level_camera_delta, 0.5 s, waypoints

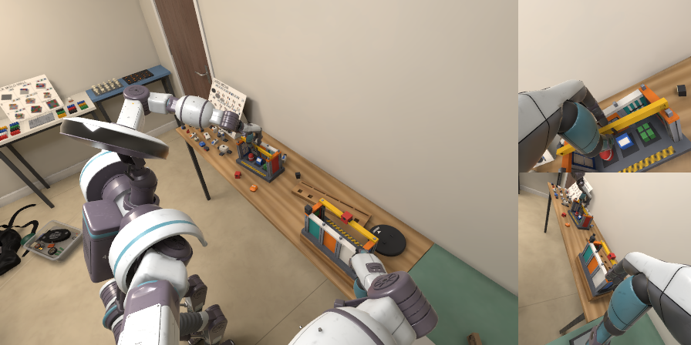R 183 722 295, 0 100 0, 13 0 99, 119, tips 21 -14 152, 30 130 154, 6 130 154. L -116 898 1175, 2 100 4, -69 5 -72, 8, tips 21 -37 153, 24 -77 155, 9 -54 93. Camera 1065, -7 68 73, 99 11 0

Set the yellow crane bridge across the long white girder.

R500500500500500500500t500500500i500500500m500500500 L500500500500500500492t500494500i501509500m500500500
